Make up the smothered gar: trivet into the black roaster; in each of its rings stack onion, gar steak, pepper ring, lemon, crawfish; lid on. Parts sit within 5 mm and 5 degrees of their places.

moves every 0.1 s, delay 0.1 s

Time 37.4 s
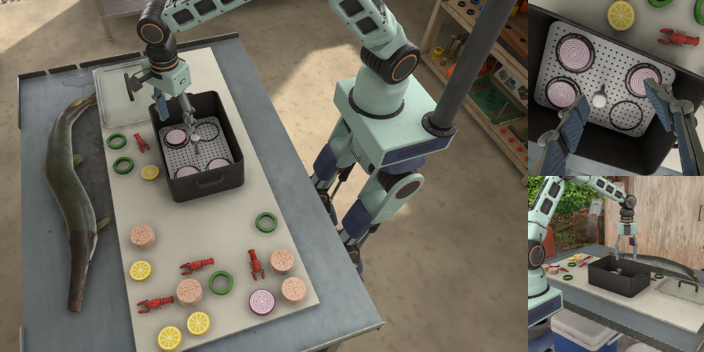C554 R450698434500600500416500554075e532590434

R525500452500496500500
R526500452500496499500
R525500453500496499500
R525501452500496500500
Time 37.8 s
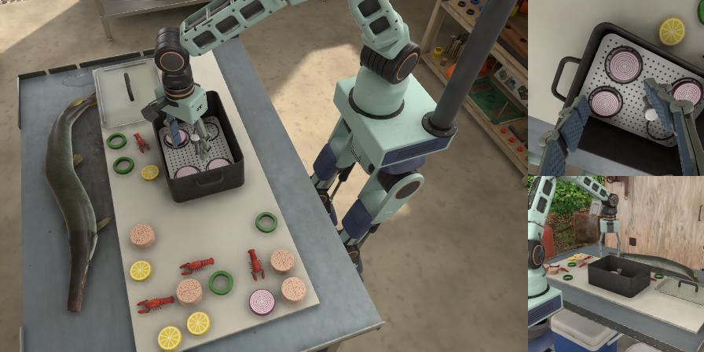C554 R461698413500600500413500549075e539588428

R525501452500496500500e516499484
R525504452500496500500e514502483
R525508453499496500500e511504483
R524511454499497499500
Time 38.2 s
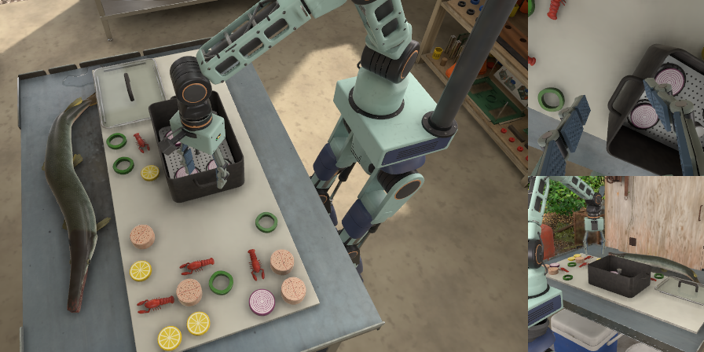C554 R472699392499600501410499544075e546589421

R525513454500497499500
R525514453500496500500
R524513453499496500500
R524513454499496500500
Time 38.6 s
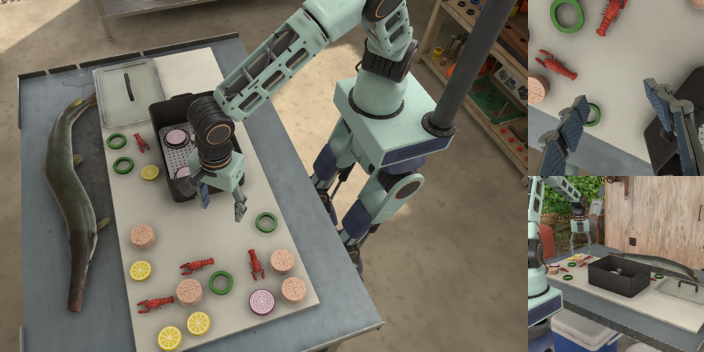C554 R483705372500600501408500539075e548593412

R523513454500496500500
R525514453500496500500
R524514454499497500500e509517476
R524513454499498500500
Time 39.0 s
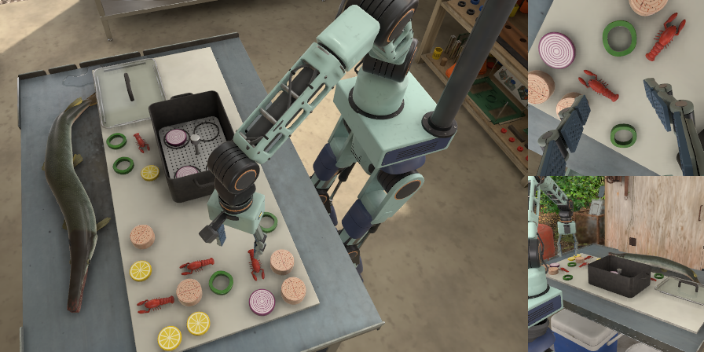C554 R493710352500600501406500534075e551599402

R524512455
R520511463499499500500
R514508473
R506504487
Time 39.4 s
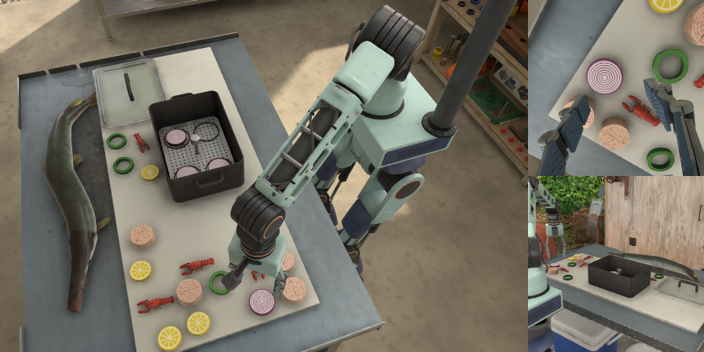C554 R503716335500600501405500532075e554607394

R502501496
hold
hold
R499509501
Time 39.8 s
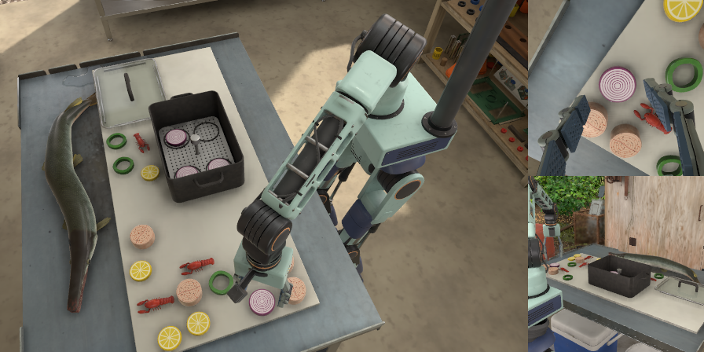C554 R504716332500600500405500532075e554607394

R499518501
R499525501
R500525500
R500520500
